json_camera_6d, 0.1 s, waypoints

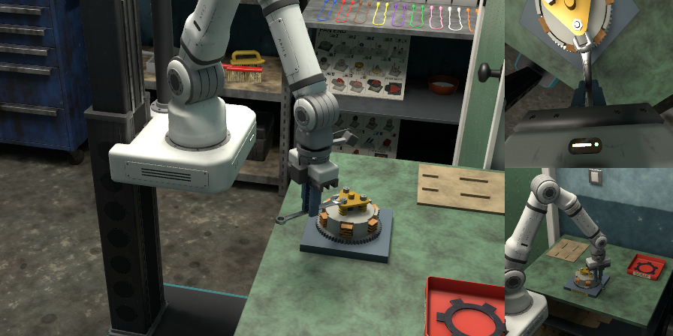R 121 84 1430, -1 87 49, 53 42 -73, 13. Base. Camera 890, 1 -87 -49
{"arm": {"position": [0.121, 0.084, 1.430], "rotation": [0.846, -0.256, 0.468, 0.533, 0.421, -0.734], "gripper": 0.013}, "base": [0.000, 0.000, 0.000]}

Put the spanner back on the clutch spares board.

{"arm": {"position": [0.124, 0.077, 1.429], "rotation": [0.807, -0.284, 0.518, 0.591, 0.403, -0.699], "gripper": 0.000}, "base": [-0.001, 0.000, 0.000]}
